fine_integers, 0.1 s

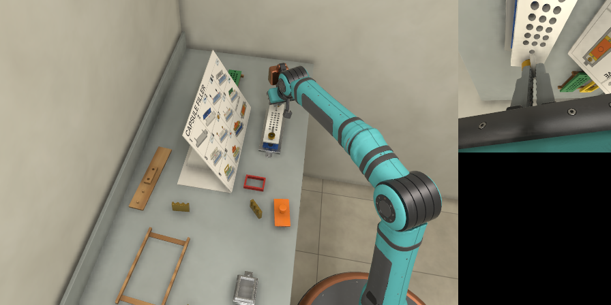R 295 -748 99, 10 -47 -88, 98 20 0, 7. Base. Camera 550 378 1185, -4 -64 -77, -100 6 1
29456,-74835,9860,17177,21045,-4400,670,0,0,0

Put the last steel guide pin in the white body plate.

29410,-74746,9285,17180,21046,-4395,0,2,22,2
